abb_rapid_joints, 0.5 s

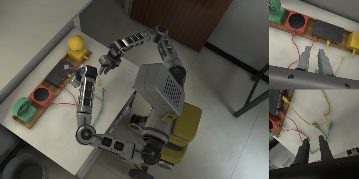R joints 74 57 -64 117 -92 77 -74, 440 -154 175, 25 40 -88, -68 -58 -45, 23. L joints 100 11 -85 82 -113 86 -113, 561 -14 246, 55 -3 -83, -7 -100 -1, 19. Torso joints 330. Base. Camera 167 491 1516, 5 -42 -91, -93 -36 12
T_ROB_R: MoveAbsJ [74.3,56.9,-64.0,117.3,-92.3,77.1,-74.2], vmax, fine, tool0;
T_ROB_R: g_MoveTo 23.3;
T_ROB_L: MoveAbsJ [99.6,10.6,-84.5,81.9,-112.7,85.9,-112.7], vmax, fine, tool0;
T_ROB_L: g_MoveTo 19.4;
Set_torso [329.9];
Set_base [0.0,0.0,0.0];

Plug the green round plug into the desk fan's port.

T_ROB_R: MoveAbsJ [78.2,44.3,-71.5,112.8,-98.7,90.7,-50.5], vmax, fine, tool0;
T_ROB_L: MoveAbsJ [98.8,13.0,-83.3,83.0,-110.2,82.4,-121.8], vmax, fine, tool0;
